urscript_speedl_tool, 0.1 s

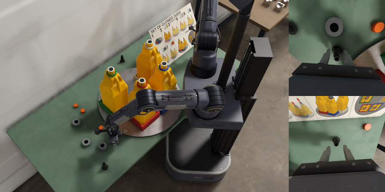R 367 1537 1498, 0 100 0, 69 0 73, 42. L -176 1603 817, 0 100 0, -7 0 100, 42. Base. Camera 1620, 0 81 58, 100 0 0

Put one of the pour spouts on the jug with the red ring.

speedl(in_tool([0.000, 0.000, 0.000, 0.00, 0.00, 0.00]), a=5) # right
rq_move(158) # right
speedl(in_tool([0.005, -0.006, 0.000, 0.01, -0.02, 0.00]), a=5) # left
rq_move(251) # left
set_base([0.000, 0.000, 0.00])
